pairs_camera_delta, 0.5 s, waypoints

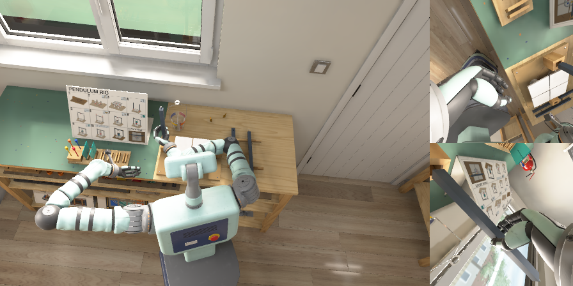R -258 -74 1520, 8 -85 52, -100 -8 1, 14, tips 13 26 105, 20 53 105, 5 52 106. L -370 131 1474, 93 -14 33, 19 -58 -79, 15, tips 12 -25 104, 20 -53 105, 5 -53 105. Base. Camera 1486, 7 -53 -84

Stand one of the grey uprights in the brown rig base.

R: position x=-3 y=+6 z=+8 rotation rx=+0.0 ry=-0.2 rz=-0.4 grip=-14 thumb thumb_x=+0 thumb_y=+8 thumb_z=-2 index index_x=+0 index_y=-2 index_z=-1 middle middle_x=+0 middle_y=-5 middle_z=-2 | L: position x=+0 y=+0 z=+0 rotation rx=+0.0 ry=-0.1 rz=+0.0 grip=+1 thumb thumb_x=+0 thumb_y=+0 thumb_z=+0 middle middle_x=+0 middle_y=-1 middle_z=+0 | base forward=+0 left=+0 turn_left=+0.0
